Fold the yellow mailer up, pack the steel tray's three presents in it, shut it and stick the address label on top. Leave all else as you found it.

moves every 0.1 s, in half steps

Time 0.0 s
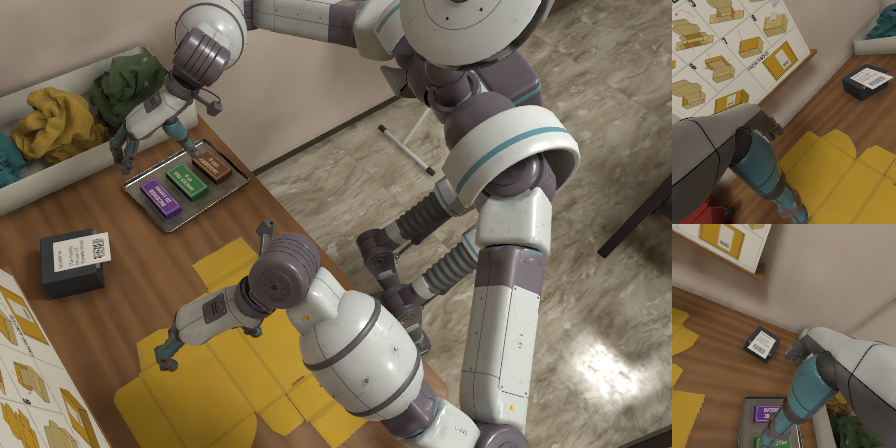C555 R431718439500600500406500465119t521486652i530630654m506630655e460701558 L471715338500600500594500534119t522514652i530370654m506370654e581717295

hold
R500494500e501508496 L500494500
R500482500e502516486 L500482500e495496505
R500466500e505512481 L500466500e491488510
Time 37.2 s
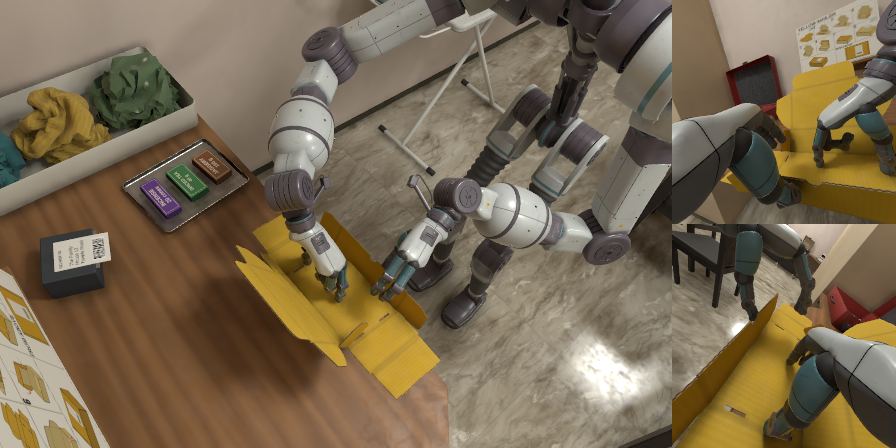C555 R522773403500600500563500422068t521498653i521618655m508554593e519716532 L552758397451582471525545586080t521492654i530392654m506392654e694766439

L440500465510506486500e429490437
L447514460508508487500
L449524462504510489500t502499500
L459530470501508494500
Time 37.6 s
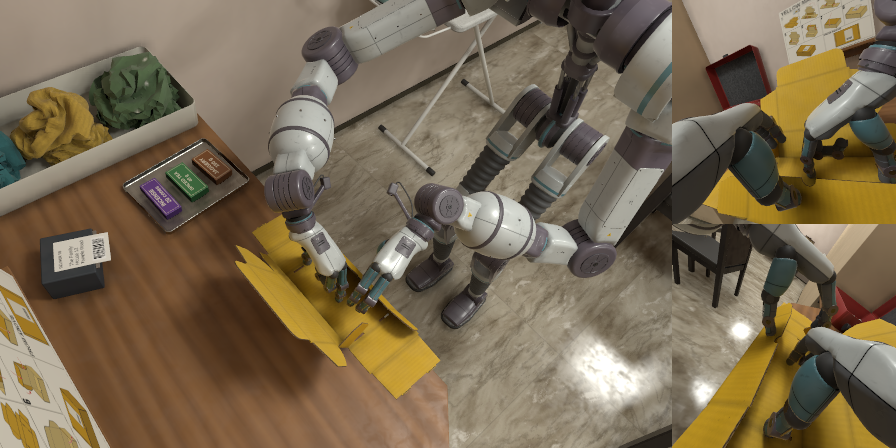C555 R522773403500600500563500422068t521498653i521618655m508554593e519716532 L542760391457587478533538586082t520494653i530392654m506392654e682764428

L470534477499504496500t503497500
L479538483498502498500t503495500
Ri501493501 L479546483t504493500e501498494
L481548485496500503500t505491501e506500497
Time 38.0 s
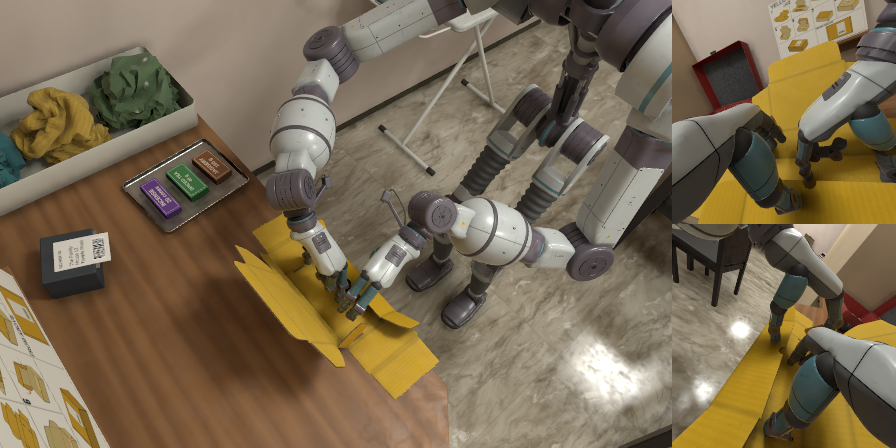C555 R523773404499600500562500422068t521498653i519618654m508554593e519716532 L538762388459589481539536585085t519498652i530392654m506392654e679762424

Ri503493501 Lt506490501
Ri504493501 Lt506489501
L485544484t507489501
Ri504493502 Lt508488501
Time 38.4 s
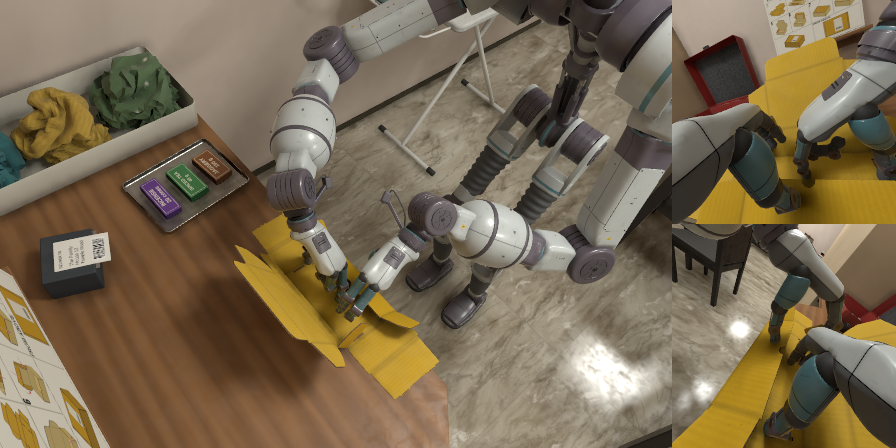C555 R523773403499600500562500421068t521498653i520618654m508554593e519716532 L537763389461591485541532585084t518497652i530392654m506392654e678762422

Lt508487501
L486542486t508486501
Ri504492502 L494528491t509486501
L504510497t509485501
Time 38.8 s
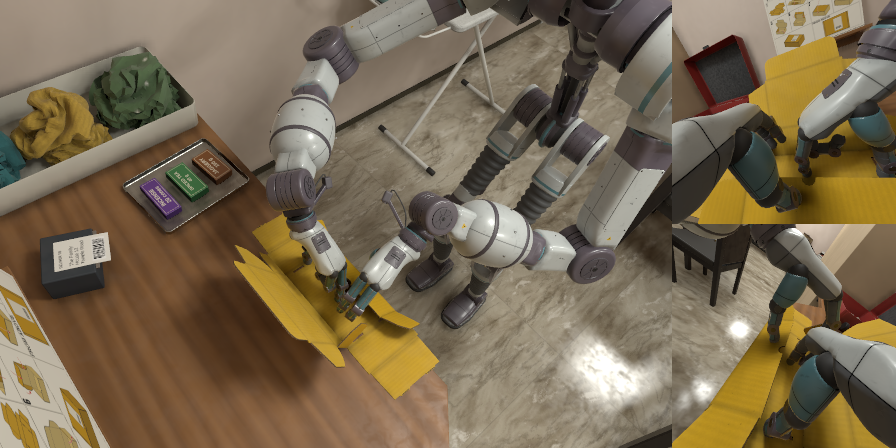C555 R522773403499600500562500421068t521498653i521618654m508554593e519716532 L538763389461591485541532585082t521494653i530392654m506392654e678762423

L508490501t509486501
L508476501t507487501
L499484492
L487506484t501496500e495498495
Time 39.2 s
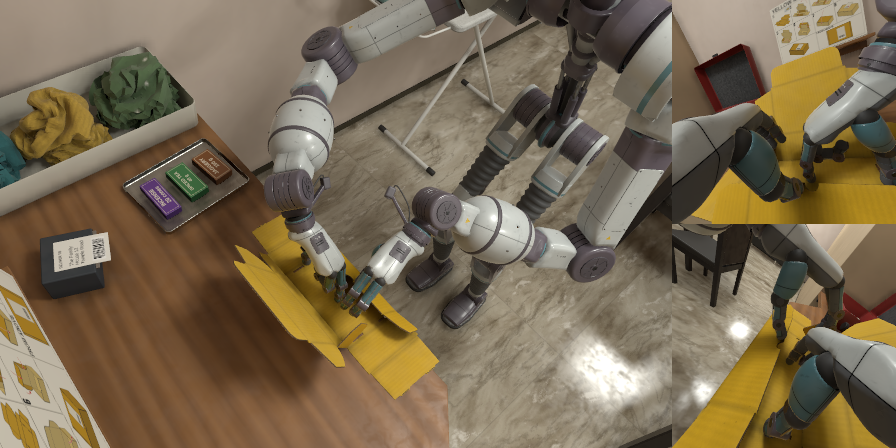C555 R522773403500600500562500421068t522498653i522619655m508554593e518716532 L539759388459589480539537585072t527484654i530392654m506392654e680763424

L481522481t499499500e493496493
L479530481t498499500e493498497
Ri501492502 L481536481t498499500e496500501
L483546481t498497500e499502504
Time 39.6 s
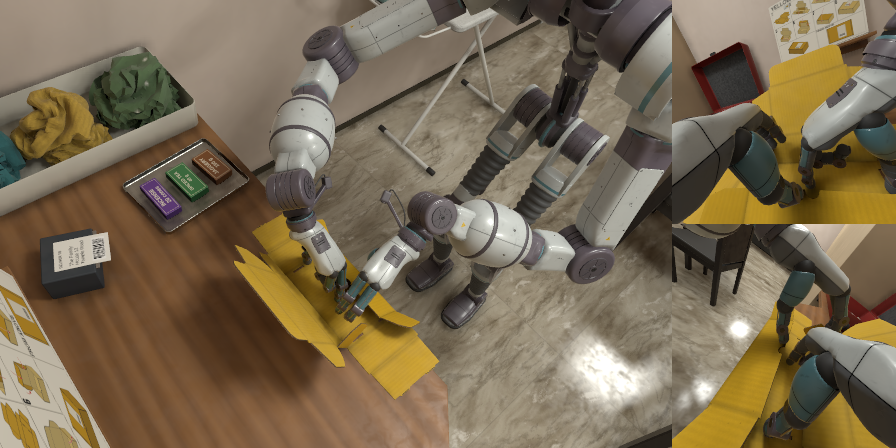C555 R522773403499600500562500421068t522498653i521618655m508554593e519716532 L536760386459589482539535585079t524491653i530392654m506392654e678762422

L480556479t498496501e501502506
L478564477492496501500t498496501
L480566477t498495501
Ri504492501
